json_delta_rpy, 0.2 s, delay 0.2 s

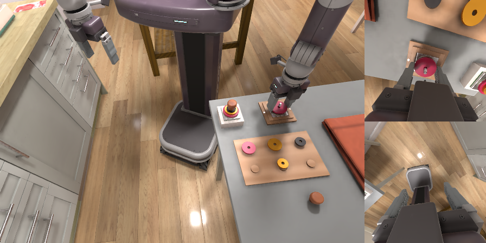R 319 -142 232, 0 0 -100, 0 -100 0, 94. L 161 436 40, 0 -1 -100, 56 -83 1, 54. Base. Camera 679 350 605, -48 -30 -82, -41 91 -10

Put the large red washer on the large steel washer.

{"left": {"position": {"x": 0.3, "y": 0.0, "z": -2.6}, "rotation": {"roll": -0.3, "pitch": 0.1, "yaw": 0.0}, "grip": 0.47}}
